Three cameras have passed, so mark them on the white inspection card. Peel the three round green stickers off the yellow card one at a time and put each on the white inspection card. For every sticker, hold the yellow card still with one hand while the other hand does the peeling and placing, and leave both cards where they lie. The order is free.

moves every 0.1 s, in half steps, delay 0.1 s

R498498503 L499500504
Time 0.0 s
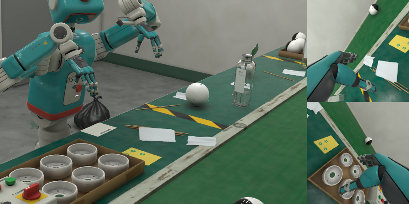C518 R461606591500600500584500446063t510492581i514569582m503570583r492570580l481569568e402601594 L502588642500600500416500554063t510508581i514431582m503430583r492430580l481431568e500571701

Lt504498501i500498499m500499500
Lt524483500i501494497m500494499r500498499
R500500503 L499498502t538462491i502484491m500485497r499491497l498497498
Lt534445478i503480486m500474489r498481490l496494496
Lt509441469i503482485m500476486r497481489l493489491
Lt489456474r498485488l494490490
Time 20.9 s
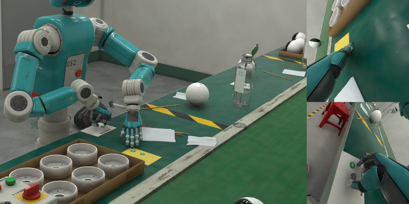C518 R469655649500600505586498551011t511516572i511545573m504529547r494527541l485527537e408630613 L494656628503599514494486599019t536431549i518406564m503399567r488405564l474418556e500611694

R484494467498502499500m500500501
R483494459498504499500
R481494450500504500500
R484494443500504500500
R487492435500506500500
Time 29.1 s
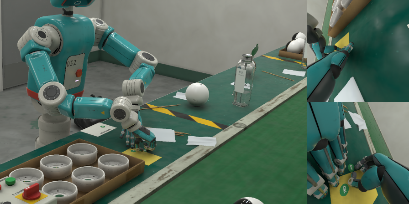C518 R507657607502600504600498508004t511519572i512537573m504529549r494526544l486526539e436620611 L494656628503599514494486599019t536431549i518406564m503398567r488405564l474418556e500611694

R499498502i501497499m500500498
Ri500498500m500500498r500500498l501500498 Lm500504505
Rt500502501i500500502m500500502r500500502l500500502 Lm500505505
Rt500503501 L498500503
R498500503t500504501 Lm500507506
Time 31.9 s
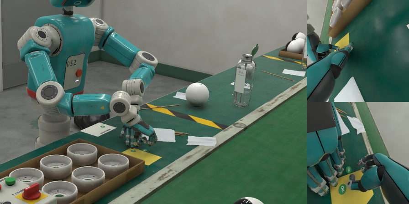C518 R506653608502600504600498508012t511515573i511545573m504529549r494526543l486526539e434620610 L494656628503599514494486599019t536431549i518406564m503399568r488405564l474418556e500611694

hold
Lm500508508
Lm500505505
L498500503m500508507
R499498502 Lm500507506
R500498500498486499500 L498502503m501504504
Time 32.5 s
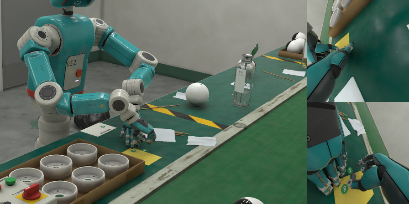C518 R505652609502600504600498508011t511516572i511545573m504529549r494526543l486526539e434620609 L494656628503599514494486599019t536431549i518406564m503399568r488405564l474418556e500611694

R500498500498470499500
R500498500500464500500
R502496501500466500500
R500496503500478500500
hold
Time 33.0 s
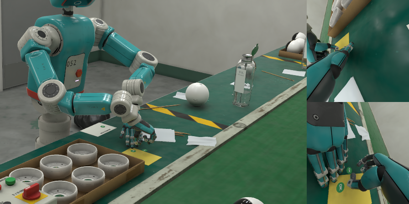C518 R506652609501600504595498531011t511516572i511545573m504529549r494526543l486526539e436618609 L494656628503599514494486599019t536431549i518406564m503399567r488405564l474418556e500611694

R496498502498498499500
hold
R499498502500500500500
hold
R498498503
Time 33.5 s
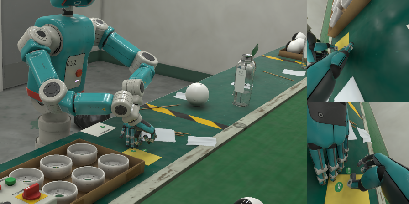C518 R506652609501600504594497535011t511516572i511545573m504529549r494526543l486526539e437618609 L494656628503599514494486599019t536431549i518406564m503399567r488405564l474418556e500611694

Lm500505505
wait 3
R496500502
hold
R497500500
hold
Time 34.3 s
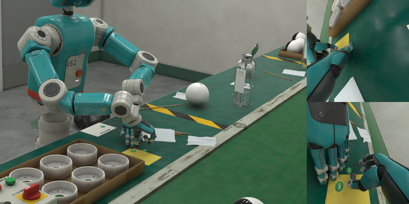C518 R506652609501600504594497534011t511516572i511545573m504529549r494526543l486526539e437618609 L494656628503599514494486599019t536431549i518406564m503399567r488405564l474418556e500611694

hold
R498498503
R499504504499500502500
R500518507 Lm501504505
R500522507
R499518504
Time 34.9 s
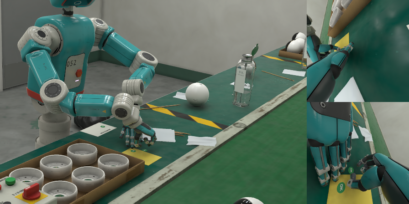C518 R506655609500600504594498535011t511516572i511545573m504529549r494526543l486526539e437618610 L494656628503599514494486599019t536431549i518406564m503398567r488405564l474418556e500611694

R499512504
R498508503 Lm501504504
R497504500
hold
R499502502t500500501
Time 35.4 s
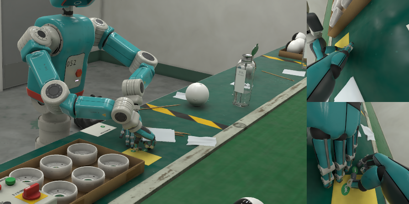C518 R506657609500600503594498535010t511517571i511545573m504529549r494526543l486526539e438619611 L494656629503599514494486599019t536431549i518406564m503399567r488405564l474418556e500611694

Lm501505504
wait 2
Rt500504501i501495500 Lm501504504
R498500503 Lm501503503
R498498503i501495500 L499502502
Ri500497500 Lm501503504
Rt500502500i500500499 Lm501503504
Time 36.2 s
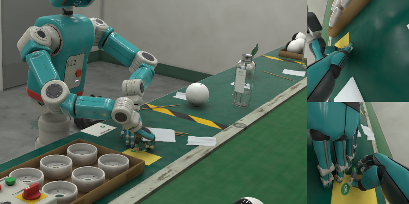C518 R506657609500600503594498535006t511519572i512541573m504529549r494526543l486526539e438619611 L494656628503599515494486599019t536431549i518406564m503399566r488405564l474418556e500611693

Rt500502500i500500499
Rt500500499i500497498 Lm500505506
Rt501502499i501494498m500500498r500500499l500500498 L498502503m500506506
Ri501494498r500500498 Lm500506506
Rt501503499m500500498
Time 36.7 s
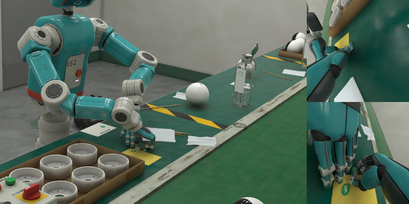C518 R506657609500600503594498535003t511521571i512540572m504529549r494526543l486526539e438619611 L494656628503599514494486599019t536431549i518406564m503398567r488405564l474418556e500611693

Ri500497499m500500498r500500498l500500498 L498500503m500506506
Rt500503501i500498502m500500502r500500502l500500502 Lm500506507
Rt499503502 L498502503
Ri500498502
Rt499504500 Lm500505505
R499500502t500500499i500499499
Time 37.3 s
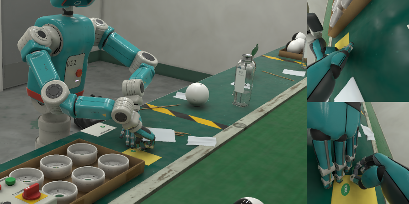C518 R506657609501600504594498534000t511526572i513534573m504528548r494526543l486526539e438619611 L494656628503599514494486599019t536431549i518406564m503399568r488405564l474418556e500611694

Rt501504498i501495497r500500499l500500499 Lm501505505
Rt501505497m500500498r500500498l501500498
Ri501495497 Lm501506506
hold
R496500502t501502499i500499499
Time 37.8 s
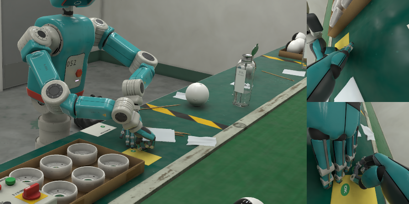C518 R506657609501600504594498534000t511526572i513532573m504529547r494526542l486526538e438619611 L494656628503599514494486599019t536431549i518406564m503399567r488405564l474418556e500611694

Rt500495500i499507500m500500501r500500501l500500501
Rt500491501i498512500
R498500503t499490502i498511501
Rt500491502i499509501m500500502r500500501l500500501
Rt499492501
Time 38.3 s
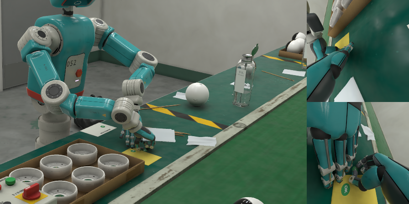C518 R506657609501600504594498534002t511523571i512540572m504529548r494526543l486526539e438619611 L494656628503599514494486599019t536431549i518406564m503399567r488405564l474418556e500611694

Rt500492501i500504501
R496498502t499492501i499503501 Lm500506506
R496496502
R497496500t499494502 Lm499506506
R497494500t500495501
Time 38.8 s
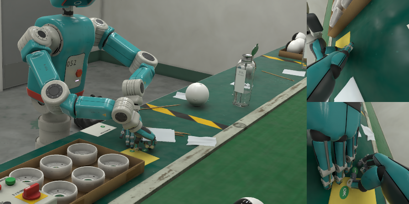C518 R506657609500600504594498534012t511516572i511547573m504528549r494526543l486526539e438619611 L494656628503599514494486599019t536431549i518406564m504399567r488405564l474418556e500611694

R497492500t500496501i500499500
R496484502t499498501i500498500
R496476502t500503500
R496476502t500505499 Lm499506506
R496480502
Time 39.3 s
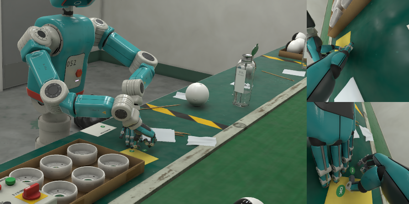C518 R506654609501600503594498534015t511512573i511546573m504528549r494526543l486526539e437618610 L493656628503599514494486599019t536431549i518406564m503399567r488405564l474418556e500611694

R496488502 Lm498506506
R496494502
hold
hold
hold
hold
hold
hold
hold
hold
hold
hold
hold
hold
hold
hold
hold
hold
Lm498506506
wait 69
R499502502500502500500
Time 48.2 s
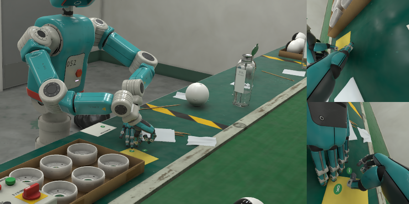C518 R505652609501600504594498534011t511516572i511546573m504528549r494526543l486526539e437618609 L493656628503599514494486599019t536431549i518406564m503399567r488405564l474418556e500611694

R502512504500510500500
R505524503500520500500
R502524504500516500500
R500516503
R498510503
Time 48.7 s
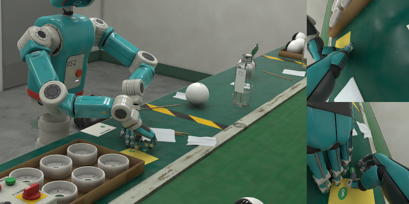C518 R506656609501600504597498525011t511517572i511546573m504528549r494526543l486526539e437620611 L493656628503599514494486599019t536431549i518406564m503399567r488405564l474418556e500611694

R498506503
hold
R498502503i500499500
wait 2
Rt500505499i501493498m500500499
Rt501512496i502487494m500500498r500500498l500500498
Rt502516494i503485492
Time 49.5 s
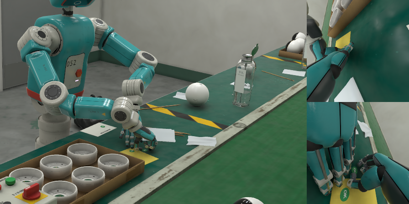C518 R506657609501600504597498525009t511517572i511545572m504528549r494526543l486526539e437620611 L493656628503599514494486599019t536431549i518406564m503399567r488405564l474418556e500611693

Rt500498501i499506502m500500501r500500501l500500501
Rr500500501l500500501
Rt499490503 L499500504
Rt500492502i499505502r499500501
Ri499504502 L499502504
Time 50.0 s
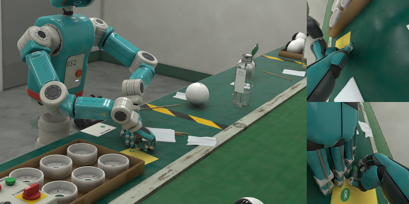C518 R506657609501600504597498525005t511521571i512542571m504528549r494526543l486526539e437620611 L493656628503599514494486599019t536431549i518406564m503399567r488405564l474418556e500611694

hold
Rt500496502 Lm499506506
hold
hold
Ri499503502
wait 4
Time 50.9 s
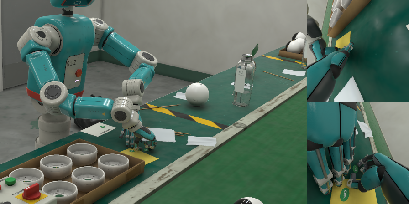C518 R506657609501600504597498525011t511516572i511545573m504528549r493526544l486526539e437620611 L493656628503599514494486599019t536431549i518406564m503399567r488405564l474418556e500611694

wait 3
Rt499497502
Ri499504501
hold
hold
Rt499498501
hold
Ri500502501
Ri500501501
Lm499506507
hold
hold
Lm498509509
Ri500500501 Lm498506506
Lm498509509
Lm499506506
Lm499508507
Rt499499501 Lm499505505
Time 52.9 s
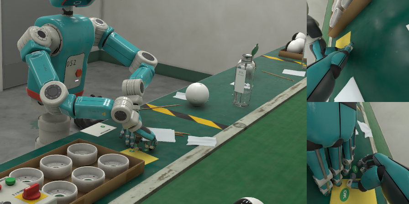C518 R507657609501600504597498525011t511516572i511546573m504528549r493526544l486526539e437620611 L493656628503599514494486599019t536431549i518406564m503400569r488405564l474418556e500611694

Ri500499500 L500502503
hold
Lm498505504
L498502503m498504503
Lm498504503
R499500502 Lm498504503
R500500503t499500501 L499502504m498504502
R502500504
R500502503501500498500t499501500 Lm499503501
R500504503
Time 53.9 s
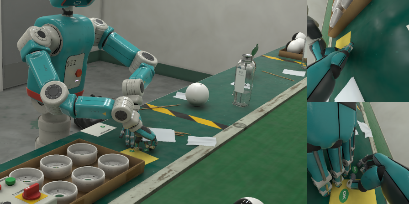C518 R507657609501600504597498525012t511515573i511545573m504528549r493526544l486526539e438620611 L494656628503599514494486599019t536431549i518406564m502399568r488405564l474418556e500611694

R499504504500500500500t499502500 Lm499501500
Lm499500500
Rt499503501 L499502502m499503504
hold
Rt500504500 Lm500504505
R499504502
Rt500505500 Lm501502503
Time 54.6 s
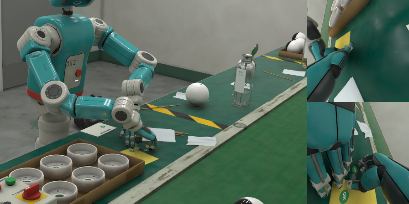C518 R507657609501600504597498525012t510515572i511545573m504528549r493526544l486526539e438620612 L493656628503599515494485599019t536431549i518406564m502399566r488405564l474418556e500611693

Ri500501500 Lm500503503
Rt500506500i500495500 Lm500504505
R498500503t501504500 Lm500504504
Lm500503504
Rt501499500i501495500 Lm500505505
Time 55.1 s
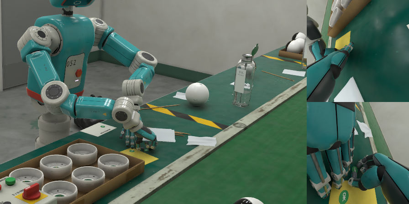C518 R507657609501600504597498525006t511520572i511541573m504528549r493526544l486526539e438620612 L494656628503599515494486599019t536431549i518406564m503399567r488405564l474418556e500611693

Rt500498500i500499500 Lm500504505
Rt501502499i501497498m500500499r500500499 L498502503m500505505
R496500502t501503499i501496498m500500498r500500498l500500498 Lm500505506
Rt501505499i501495498 Lm500505505
Rm500500498r500500498
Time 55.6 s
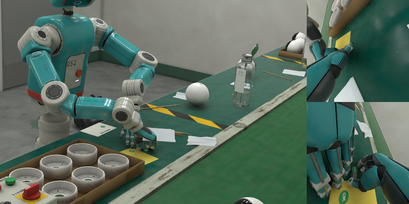C518 R507657609501600504597498525006t511519572i512541573m504528548r493526543l486526538e438620611 L494656628503599514494486599019t536431549i518406564m503398567r488405564l474418556e500611694

Rt500504499m500500498r500500498l501500498
Rm500500498
R498500503m500500498r500500498 Lm501505506
Ri501494498m500500498l500501499
hold
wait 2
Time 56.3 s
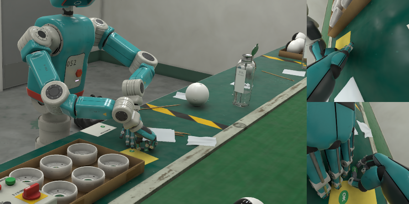C518 R507657609501600504597498525005t511520572i512541573m504529544r493526539l486527535e438620611 L494656628503599514494486599019t536431549i518406564m503398567r488405564l474418556e500611694

L498500503
L498502503m500506506
R496498502
R496492502 L498502503
R498486503t501504499i501495498m500501499r500501499 Lm501505505
R498482503t501503499i500497499 Lm501504504
R498486503t500502501i500498502m500500505r500500504l500499504
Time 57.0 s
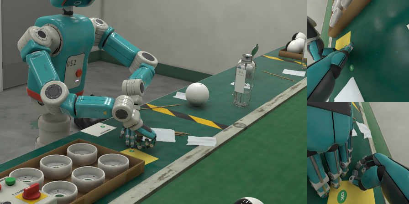C518 R507656610501600504597498525000t512523571i513535571m504529543r493527539l486527535e437620611 L494656628503599514494486599019t536431549i518406564m503399567r488405564l474418556e500611694

R499492502t500502501r500500505 L498500503m500505505
Rt500503501i500498501
Rt500504501m500500502 L498502503
Rt500504500
Rt500501499i500498499
Rt501503498i501496498m500500499r500500499l501500499 Lm501505505
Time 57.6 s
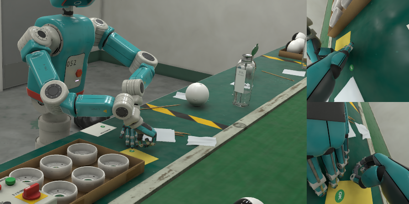C518 R507654609501600504597498525000t511527573i512534573m504528549r493527544l486526539e437619611 L494656628503599514494486599019t536431549i518406564m503399567r488405564l474418556e500611694

Rt500503498m500500498r500500498l501500498
hold
Rm500500498r500500498
Rm500500498
Rl500501499
Rr500501499
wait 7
Rt501502498i500497498
hold
hold
hold
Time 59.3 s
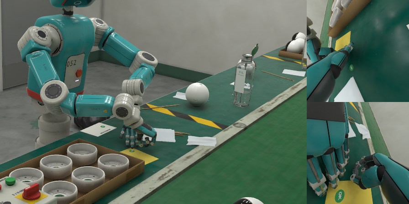C518 R507654609501600504597498525000t511526571i513533573m504529545r494527540l486527536e437619611 L494656628503599514494486599019t536431549i518406564m503399567r488405564l474418556e500611694

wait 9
Ri500498498
Lm501505506
hold
Rt500502499
Lm501506506
Lm501507507
hold
Lm501505505
hold
hold
L498500503m500504505
hold
L498502503m500504504
Lm501504505
Lm501505505
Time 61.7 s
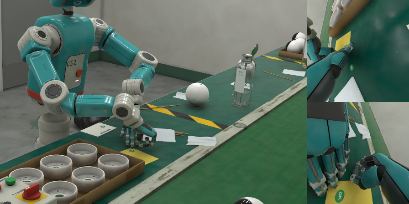C518 R507654609501600504597498525000t511526571i513533572m504529545r494527540l486527536e437619611 L494656628503599514494486599019t536431549i518406564m503399568r488405564l474418556e500611694

Lm501504504
Rt500501500i500500499 L499494504
Rt500496501i499506501m500500502r500500501l500500501 L500484507m500504503
R497496505t500491501i499512501m500500503r500499502l500500502 L505472513m500504503
R494492508t500490501i499511501m500500503r500499503 L510462521m500499499
R490490515t500493500i499507500 L516458536
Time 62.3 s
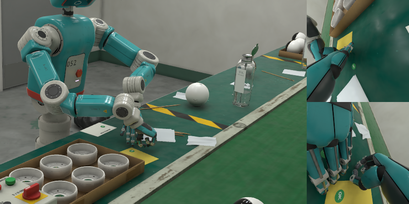C518 R507654609501600504597498525000t511525572i513536572m504528546r494527541l486527537e437619611 L494654629503599515494485599017t536431549i518406564m503402571r488405564l474418556e501610695

R486490520500502500500t500498500 L525460552m500497498
R483492525 L532464559m500498498
R481492531500502500500 L533470562
R479492534500502500500 L530478558
R479494534 L526484550
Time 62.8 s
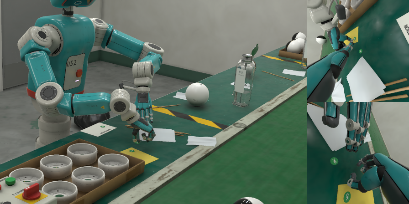C518 R504652615501600504597498524010t511517572i511545573m504528549r494526543l486527538e433621610 L501644642503599515494485599019t536431549i518406564m503399568r488405564l474418556e506605708

R479496530500502500500 L520488538
R483496525 L514492529
R487498518500502500500 L507496517
R491500513
R493502510
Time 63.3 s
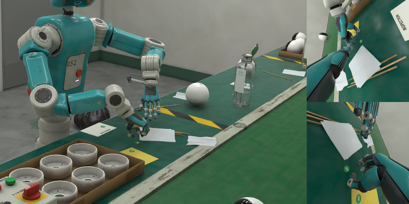C518 R500651621502600504598498522010t511517572i511545573m504528549r494526543l486527538e429623610 L507641651503599515494485599019t536431549i518406564m503399568r488405564l474418556e506602717

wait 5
L497498500
hold
hold
R500512503
R504524505
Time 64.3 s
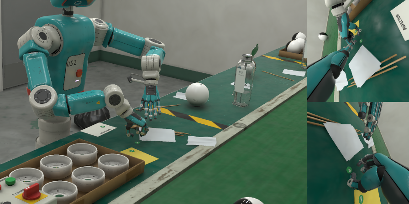C518 R499652623501600504598498522010t511517572i511545573m504528549r494526543l486527538e429623610 L507641651503599515494485599019t536431549i518406564m503399568r488405564l474418556e506602717

R504524505
R499516502
R497510500
R497506500
R498502503
